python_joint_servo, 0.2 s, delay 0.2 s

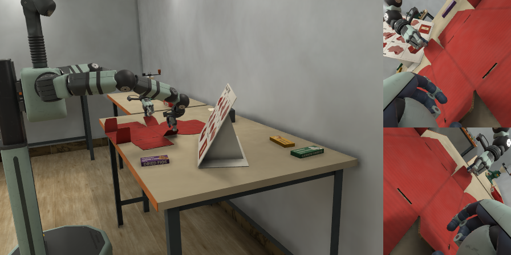R joints 97 27 45 51 7 -61 -108, 599 -166 43, 0 16 -99, 2 99 16, 20, tips 14 16 89, 14 61 91, 5 37 63, -9 34 56. L joints 98 28 44 53 5 -61 -107, 596 174 44, 1 -16 -99, -3 99 -16, 19, tips 14 -18 88, 14 -61 91, 5 -36 63, -8 -34 56. Torso joints 658. Base. Camera -33 -1718 470, 42 87 -25, 90 -44 -5
right.servo_j([1.694, 0.463, 0.791, 0.894, 0.121, -1.070, -1.893])
right.gripper.move(0.020)
right.move_thumb(0.014, 0.016, 0.089)
right.move_index(0.014, 0.061, 0.091)
right.move_middle(0.005, 0.037, 0.063)
right.move_ring(-0.009, 0.034, 0.056)
left.servo_j([1.710, 0.490, 0.767, 0.925, 0.083, -1.061, -1.872])
left.gripper.move(0.019)
left.move_thumb(0.014, -0.018, 0.088)
left.move_index(0.014, -0.061, 0.091)
left.move_middle(0.005, -0.036, 0.063)
left.move_ring(-0.008, -0.034, 0.056)
torso.move(0.658)
base.move(0.000, 0.000, 0.000)

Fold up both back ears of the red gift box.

right.servo_j([1.691, 0.460, 0.868, 0.916, 0.097, -1.086, -1.849])
right.gripper.move(0.011)
right.move_thumb(0.014, 0.025, 0.088)
right.move_index(0.014, 0.062, 0.091)
right.move_middle(0.004, 0.037, 0.062)
right.move_ring(-0.009, 0.034, 0.055)
left.servo_j([1.701, 0.499, 0.848, 0.948, 0.055, -1.078, -1.828])
left.gripper.move(0.011)
left.move_thumb(0.013, -0.025, 0.088)
torso.move(0.656)
